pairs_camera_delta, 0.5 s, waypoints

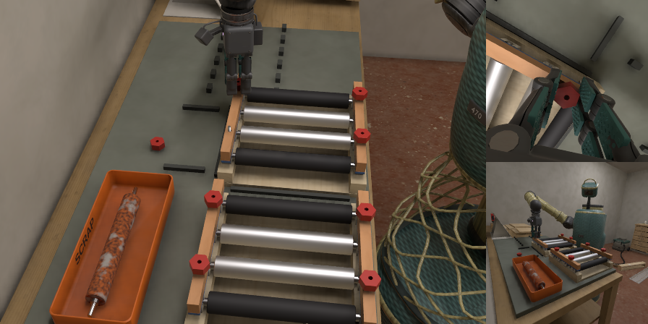R -11 -171 1177, 0 73 69, -12 -68 72, 27. Base. Camera 814, 0 -73 -69

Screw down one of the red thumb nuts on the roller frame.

position x=+1 y=+0 z=+0 rotation rx=+0.2 ry=+41.7 rz=+39.5 grip=-5 | base forward=+0 left=+0 turn_left=+0.0
